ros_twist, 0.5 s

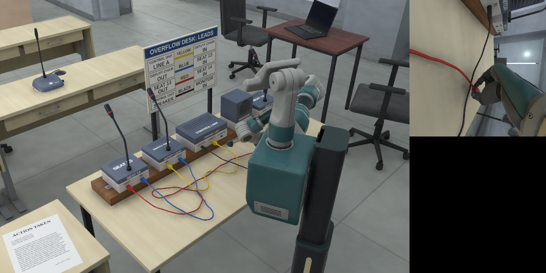R 192 -546 33, -61 -11 -79, 17 -99 1, 3, tips 15 34 124, 16 60 126, 7 45 62, -10 42 56, -22 42 51. Base. Camera -131 993 1128, 32 -77 -55, -92 -39 0

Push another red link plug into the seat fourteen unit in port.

twist: {linear: {x: 0.003, y: -0.005, z: 0.111}, angular: {x: -0.01, y: 0.00, z: 0.54}}
gripper: {position: 0.000}
thumb: {thumb_x: 0.001, thumb_y: 0.005, thumb_z: -0.002}
index: {index_x: 0.001, index_y: -0.005, index_z: -0.003}
middle: {middle_x: 0.000, middle_y: 0.000, middle_z: 0.000}
ring: {ring_x: 0.001, ring_y: 0.002, ring_z: 0.000}
little: {little_x: 0.000, little_y: 0.000, little_z: 0.000}
cmd_vel: {linear: {x: 0.000, y: 0.000}, angular: {z: 0.000}}
